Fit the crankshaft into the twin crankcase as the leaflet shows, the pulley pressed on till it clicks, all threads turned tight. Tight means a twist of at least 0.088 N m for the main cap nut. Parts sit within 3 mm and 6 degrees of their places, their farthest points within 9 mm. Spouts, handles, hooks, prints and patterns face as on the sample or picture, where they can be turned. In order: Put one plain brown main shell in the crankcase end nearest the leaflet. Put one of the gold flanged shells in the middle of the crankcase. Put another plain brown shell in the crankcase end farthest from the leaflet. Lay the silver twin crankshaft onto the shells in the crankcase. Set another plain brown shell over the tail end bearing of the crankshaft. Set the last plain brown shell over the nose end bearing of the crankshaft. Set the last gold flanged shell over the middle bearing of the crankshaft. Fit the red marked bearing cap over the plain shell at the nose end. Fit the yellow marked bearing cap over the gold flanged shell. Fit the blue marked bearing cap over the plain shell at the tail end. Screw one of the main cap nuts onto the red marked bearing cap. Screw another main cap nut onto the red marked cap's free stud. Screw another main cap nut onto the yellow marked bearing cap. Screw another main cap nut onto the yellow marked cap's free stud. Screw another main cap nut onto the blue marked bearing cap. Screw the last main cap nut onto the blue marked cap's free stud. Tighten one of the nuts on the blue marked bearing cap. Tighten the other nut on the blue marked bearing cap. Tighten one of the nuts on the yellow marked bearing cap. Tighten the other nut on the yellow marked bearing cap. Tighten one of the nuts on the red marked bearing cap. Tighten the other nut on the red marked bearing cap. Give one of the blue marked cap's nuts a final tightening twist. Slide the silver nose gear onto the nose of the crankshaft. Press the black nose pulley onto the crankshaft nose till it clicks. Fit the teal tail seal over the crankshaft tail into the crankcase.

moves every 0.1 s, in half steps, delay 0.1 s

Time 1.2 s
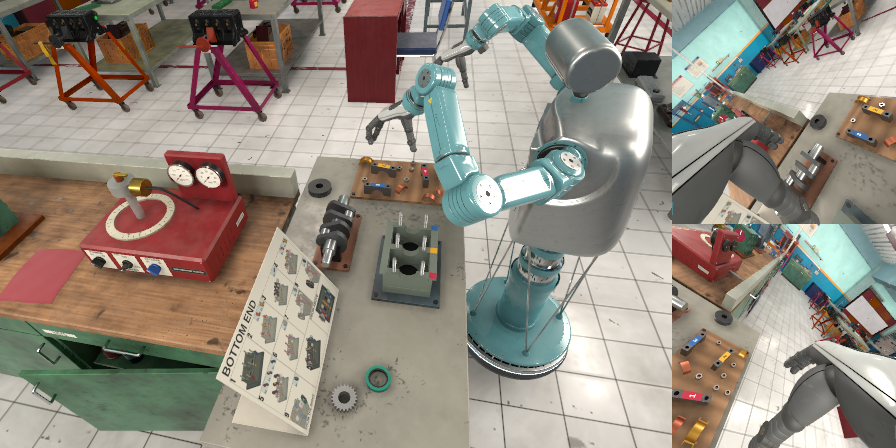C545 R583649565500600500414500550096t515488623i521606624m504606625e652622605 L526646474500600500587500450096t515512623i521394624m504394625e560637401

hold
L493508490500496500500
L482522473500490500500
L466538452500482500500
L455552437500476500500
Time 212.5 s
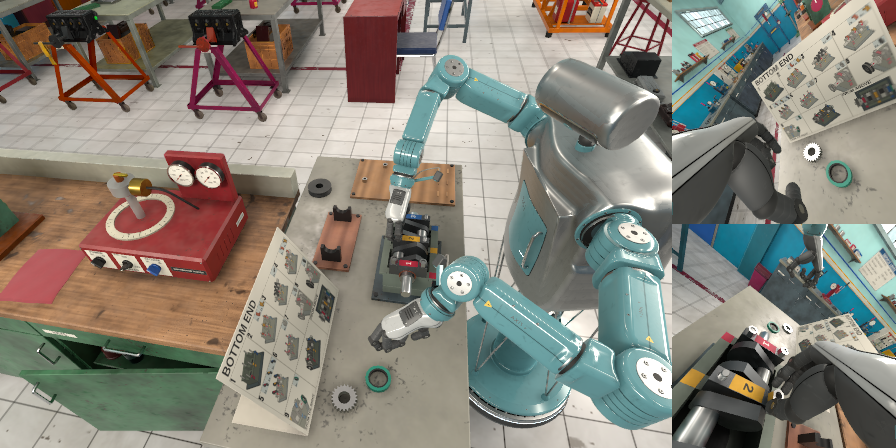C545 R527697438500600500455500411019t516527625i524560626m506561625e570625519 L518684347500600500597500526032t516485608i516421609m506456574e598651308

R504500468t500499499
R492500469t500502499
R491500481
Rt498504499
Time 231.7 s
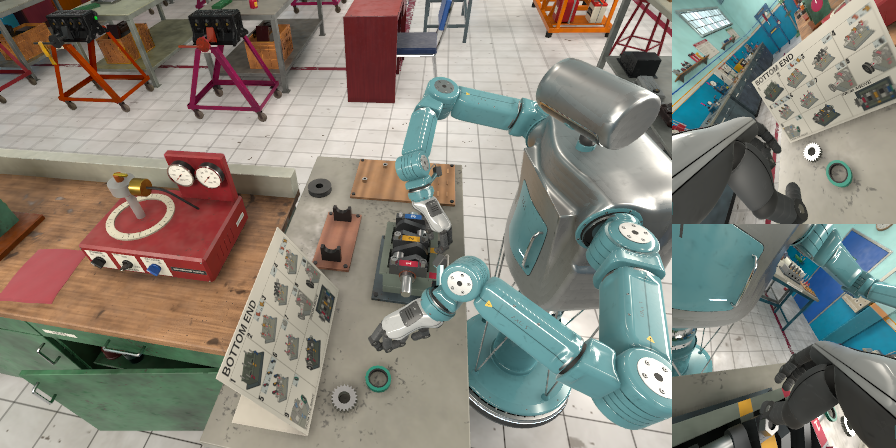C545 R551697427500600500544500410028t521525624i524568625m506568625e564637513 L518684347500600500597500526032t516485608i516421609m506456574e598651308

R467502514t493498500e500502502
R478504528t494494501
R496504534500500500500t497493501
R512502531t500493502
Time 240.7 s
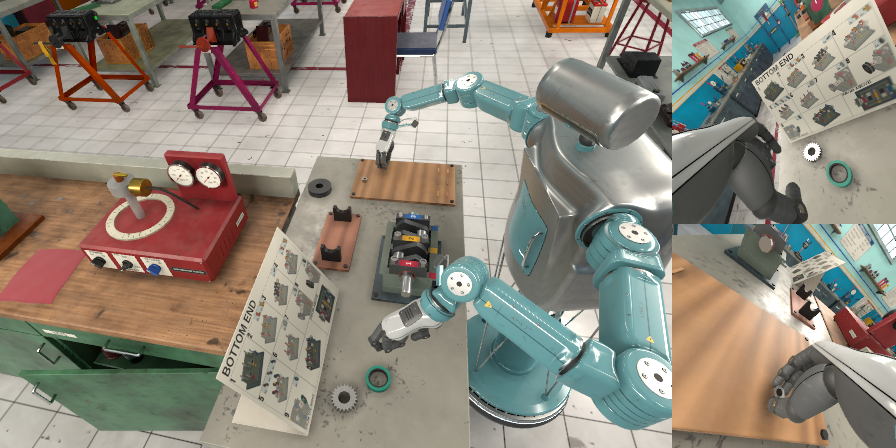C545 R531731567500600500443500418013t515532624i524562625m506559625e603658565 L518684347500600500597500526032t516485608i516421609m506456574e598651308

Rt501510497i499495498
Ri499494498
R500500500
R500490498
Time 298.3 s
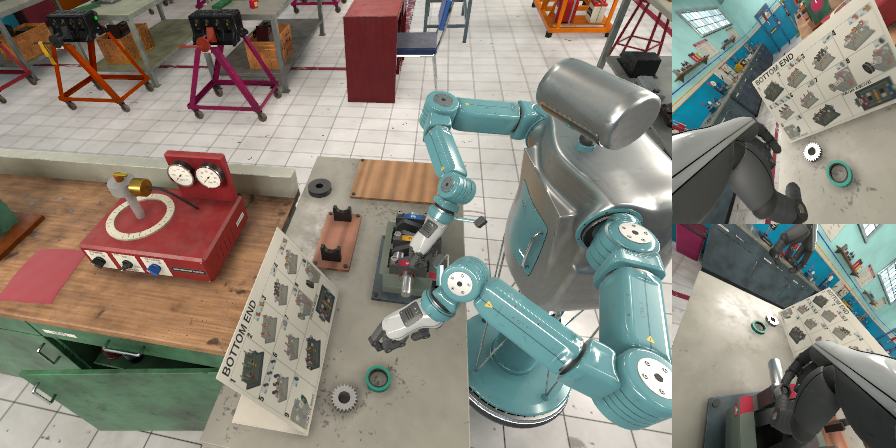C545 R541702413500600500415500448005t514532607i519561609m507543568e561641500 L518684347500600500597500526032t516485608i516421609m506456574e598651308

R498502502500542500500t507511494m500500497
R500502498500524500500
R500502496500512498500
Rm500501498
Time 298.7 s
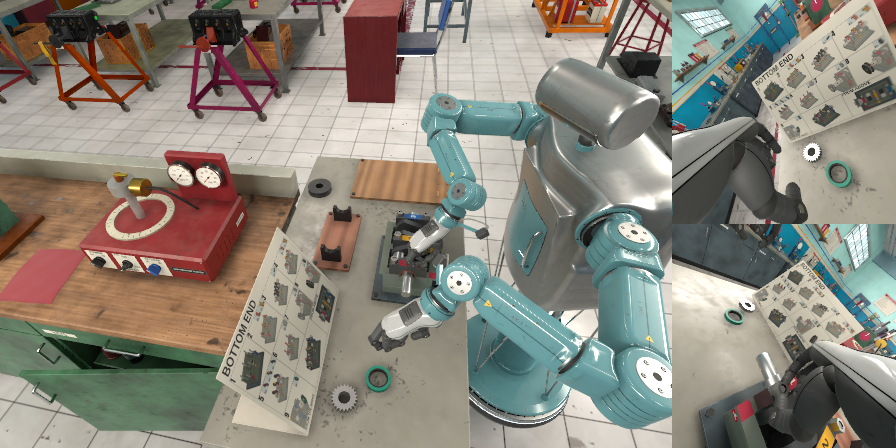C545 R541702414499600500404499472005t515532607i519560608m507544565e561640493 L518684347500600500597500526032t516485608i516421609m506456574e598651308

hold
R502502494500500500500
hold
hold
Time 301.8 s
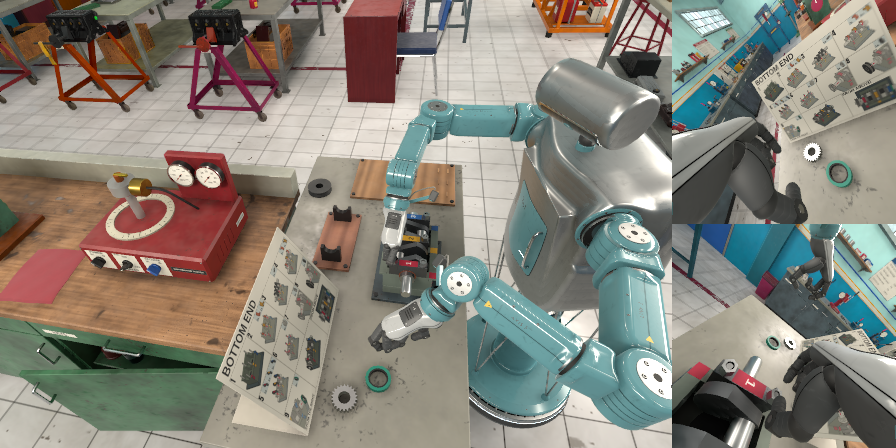C545 R523697416500600500462500407013t517527606i518566608m506543574e561649505 L518684347500600500597500526032t516485608i516421609m506456574e598651308

hold
R500510500
R500520502
R500524502
R500520502t500502500i500497500
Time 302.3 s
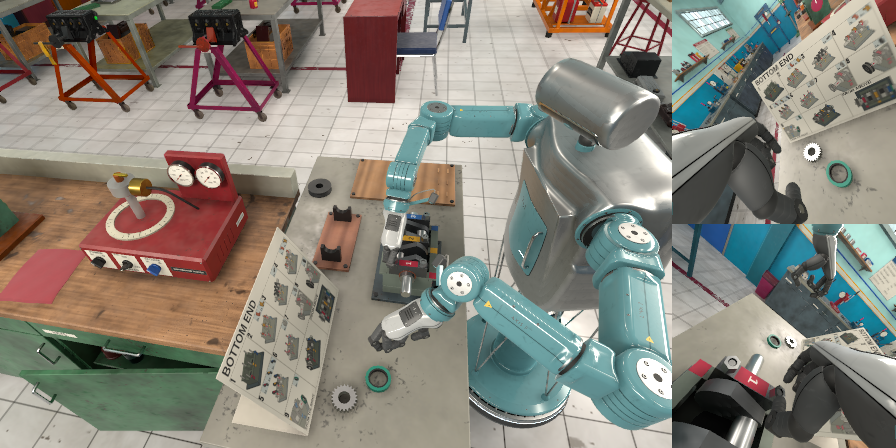C545 R523700417500600500462500407013t517527606i518566608m506543574e560650505 L518684347500600500597500526032t516485608i516421609m506456574e598651308

R500514500t500505500i500495500
hold
R500502500i501495500
R500500500500502500500t501498500i501495500
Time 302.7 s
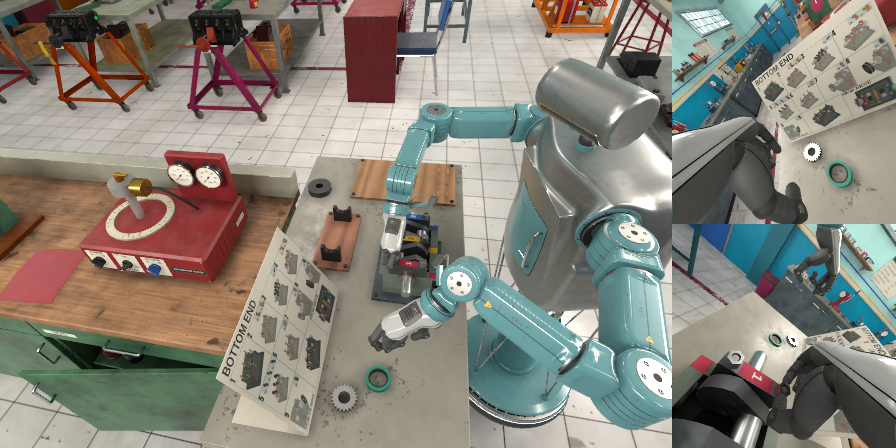C545 R523702417500600500462500407007t517531606i518562608m506543574e560652505 L518684347500600500597500526032t516485608i516421609m506456574e598651308

R500500500500510500500t500497500i500497500
R500500500500518500500t501502499i501497498m500500499
R500500500500534500500t501507497i501493496m500500497
R500500502500550500500t501511495i502490494
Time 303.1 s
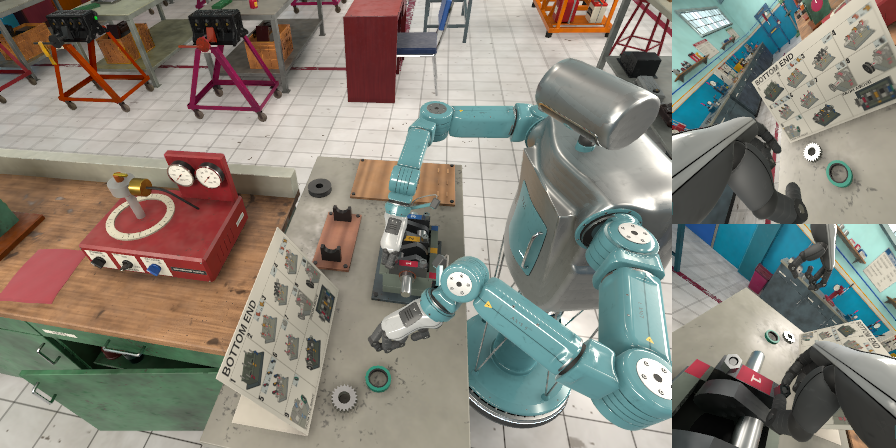C545 R523702417500600500453500412006t518530606i518560608m506543573e560651505 L518684347500600500597500526032t516485608i516421609m506456574e598651308

R500500502500566500500m500500497
R500500502500578500500t501511496i502488494m500500497e502462472
R500500502500582500500m500500497
R500500502500580500500t503511495m500500497
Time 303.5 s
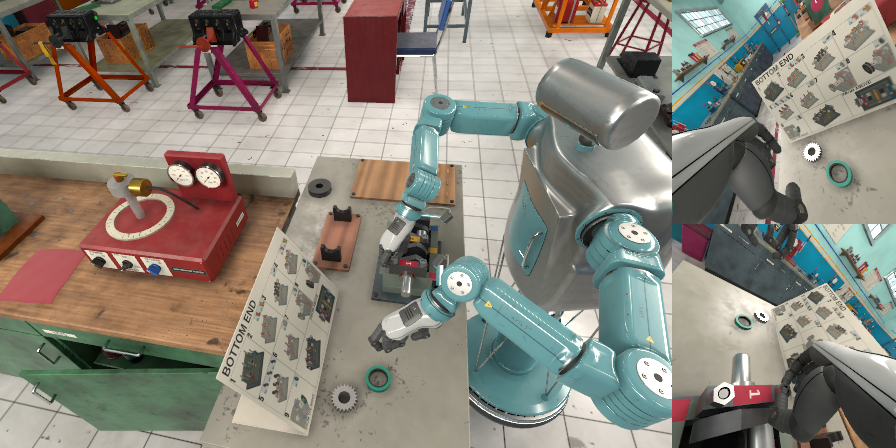C545 R523702417500600500417500444005t515532606i518561608m506543569e561644502 L518684347500600500597500526032t516485608i516421609m506456574e598651308

R498502502500572500500
R498502504500560500500t506511494m500500497
R500502500500540500500e500514470
R500502496500524500500m500500497
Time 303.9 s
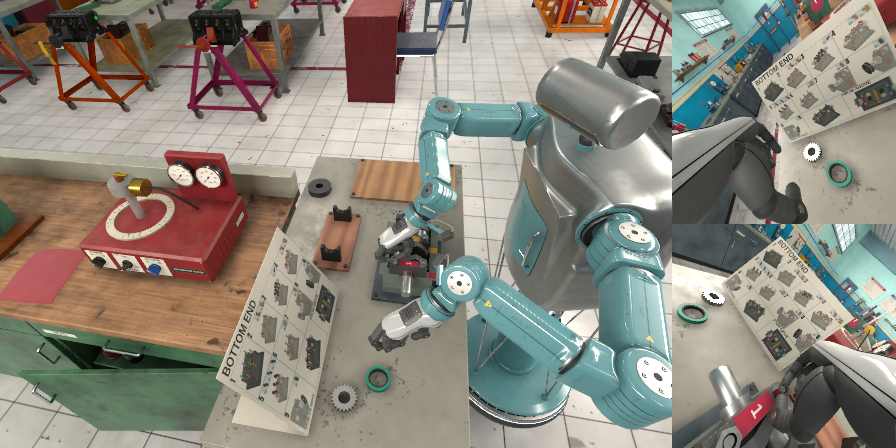C545 R523702418500600500401500489005t515531607i518560608m506543566e561642493 L518684347500600500597500526032t516485608i516421609m506456574e598651308

Re497522490
R500502494498504498500
R500502494498502498500m500501499
hold
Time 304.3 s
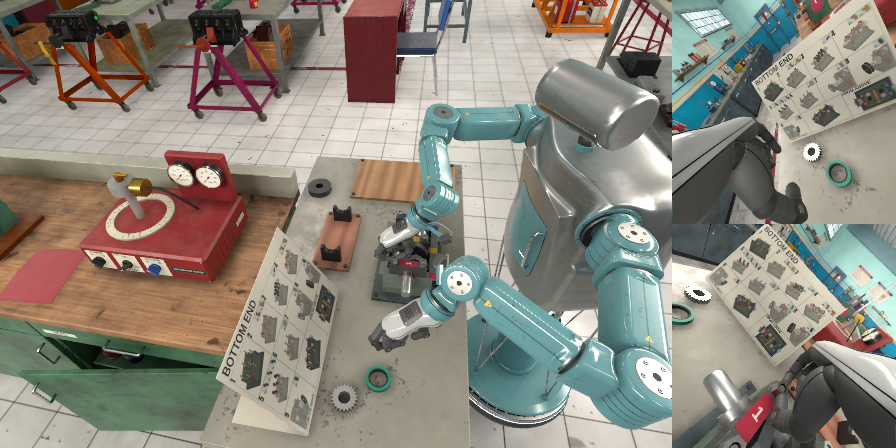C545 R523702418500600500400500497005t515532607i518559608m506543564e561646491 L518684347500600500597500526032t516485608i516421609m506456574e598651308

hold
Rt502506497i501494497
Rt500499500i500499500m500499500
Ri500501500
Rt500498500i500502500
Rt501497500i500503500
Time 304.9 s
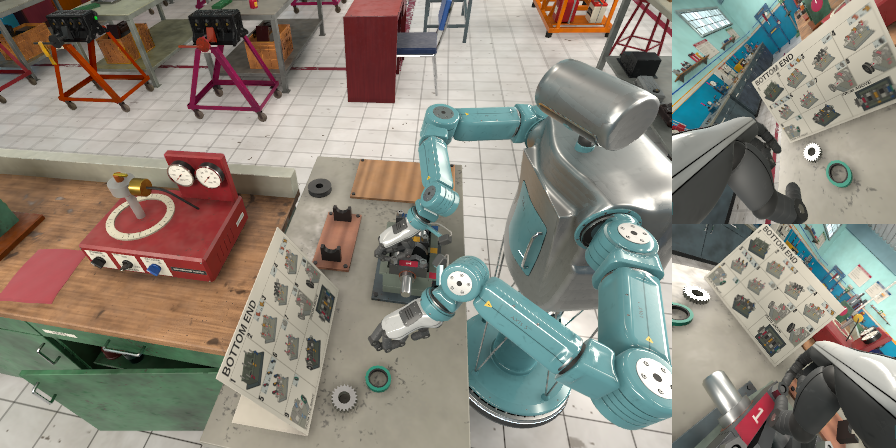C545 R523702418499600500400499498006t514530607i518560608m506543563e561646491 L518684347500600500597500526032t516485608i516421609m506456574e598651308

Rt501497500i500503500
Rt501495501i500504500
Rt500496500i499503500
Rt501499500i499503500m500500504
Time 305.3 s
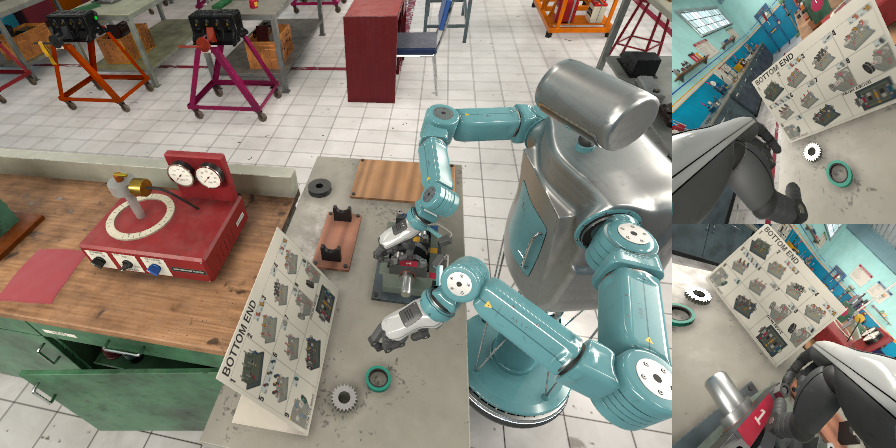C545 R523702417500600500400500497013t515526607i518564608m506543563e561646490 L518684347500600500597500526032t516485608i516421609m506456574e598651308

Rt501502499m500500506
R500494500t502503499i500501499m500500506
R500484500m500500506e500504500
R500476500m500500505e500504502
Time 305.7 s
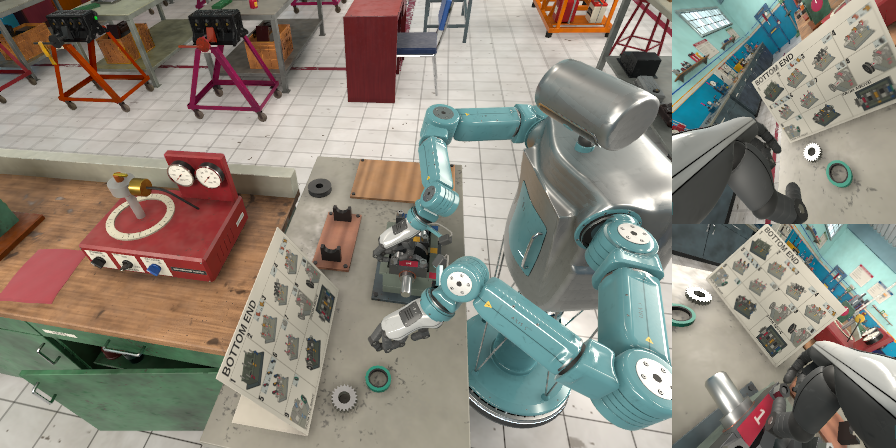C545 R523702417500600500400500497013t516527607i517566608m506543569e561646490 L518684347500600500597500526032t516485608i516421609m506456574e598651308

R500474500e500502502
R500482500e498506500
R500492500m500501501
hold
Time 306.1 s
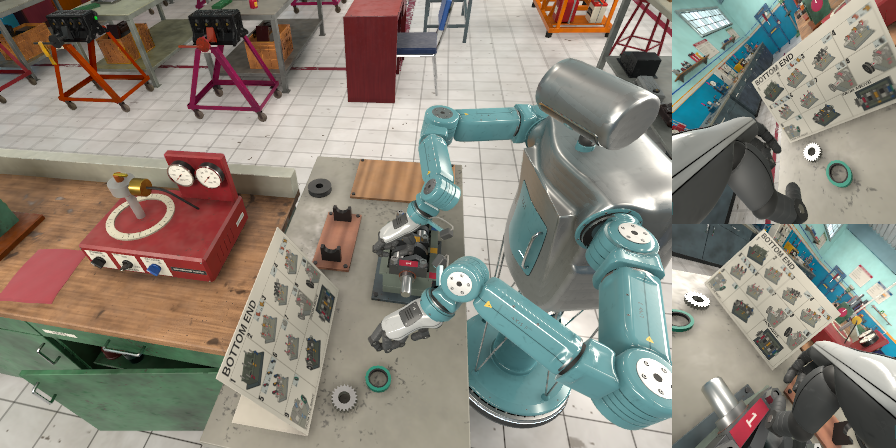C545 R523697417500600500400500497012t517528606i517566608m506543573e561647491 L518685347500600500597500526032t516485608i516421609m506456574e598651308

hold
hold
hold
R503492520500494500500
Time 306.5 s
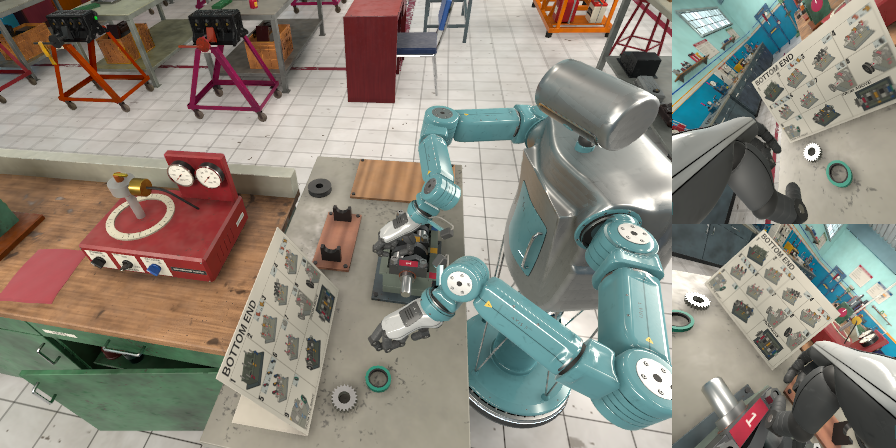C545 R523697417500600500400500497012t517528606i517566608m506544574e560647491 L518684347500600500597500526032t516485608i516421609m506456574e598651308

R509482543500486500500
R515476573500476500500
R521478595500468500500e513490619
R522488611500462498500e528496640
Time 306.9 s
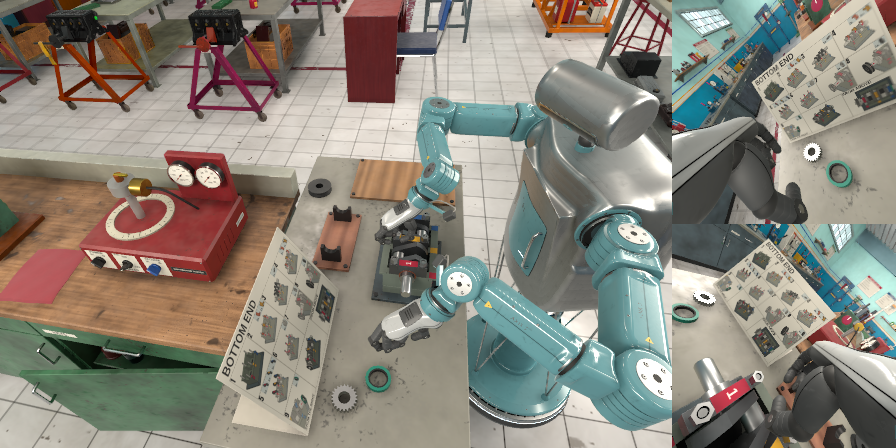C545 R525693428500600500401499484012t517528606i517566608m506544574e561646502 L518684347500600500597500526032t516485608i516421609m506456574e598651308

R524498615502460498500e540506639
R524512611502462498500e549518629
R521524601500466498500e556524614
R516524577500474500500
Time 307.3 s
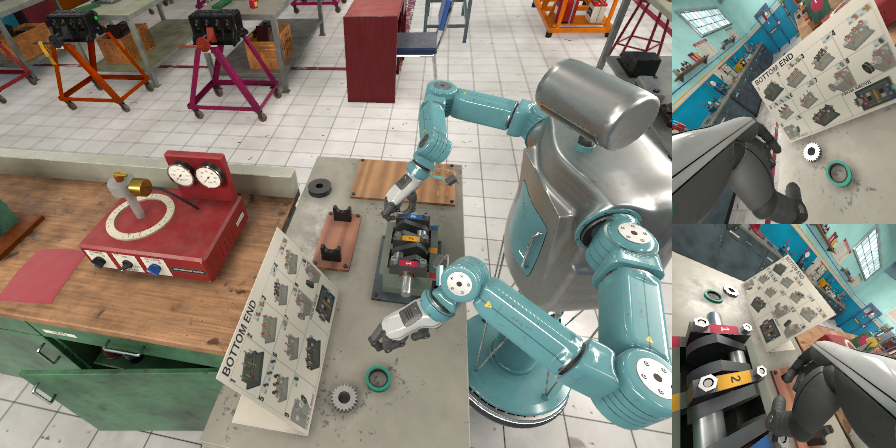C545 R530694452500600500410500457012t517528606i517566608m506544574e568647531 L518684347500600500597500526032t516485608i516421609m506456574e598651308

R512518551500482500500
R506512526
hold
hold
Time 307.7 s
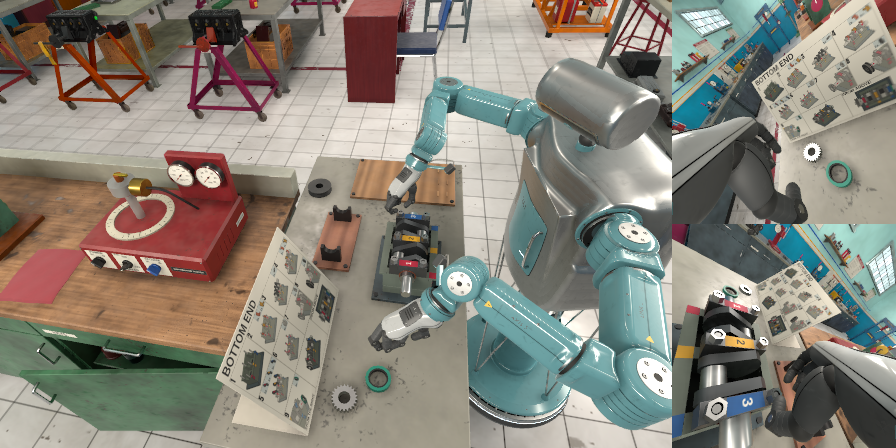C545 R532697462500600500415500447012t517528606i517566608m506544574e577650544 L518684347500600500597500526032t516485608i516421609m506456574e598651308

hold
hold
R500502500500506500500
R498504500500514500500
R500506500500526500500
